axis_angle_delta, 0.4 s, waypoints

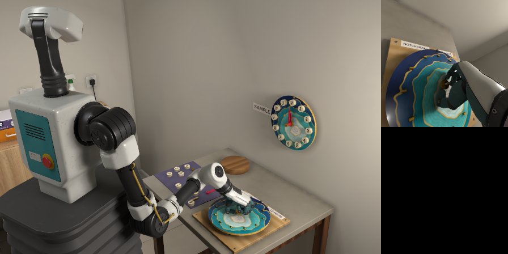R 437 -370 834, -1 0 -100, 52 -85 0, 19, tips 16 23 106, 17 69 107, 7 43 74, -10 40 65, -21 39 58. Base. Camera -628 -844 1729, 77 49 -41, 53 -85 -4

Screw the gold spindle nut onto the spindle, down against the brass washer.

position: 0.1 0.0 0.1; rotation: 0.01 -0.01 1.00 49.8; gripper: 1.7; thumb: 0.0 0.2 0.0; index: 0.0 0.0 0.0; middle: 0.0 0.0 0.1; ring: 0.0 0.0 0.1; little: 0.0 0.0 0.1
base: 0.0 0.0 0.0
